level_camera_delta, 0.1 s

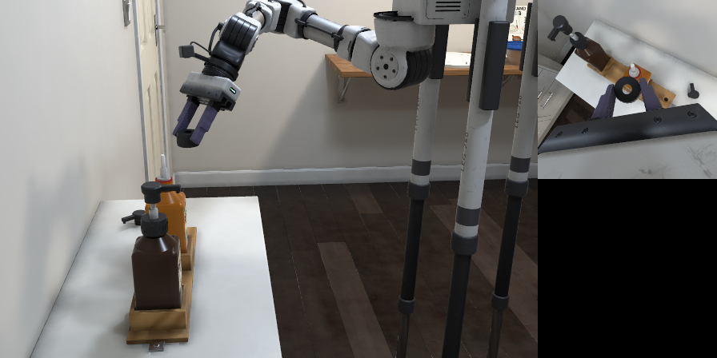R -155 350 1176, -43 77 -47, -74 0 68, 41. Base. Camera 619, 0 35 94, 100 0 0

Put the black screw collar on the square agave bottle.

R488500493500500500490
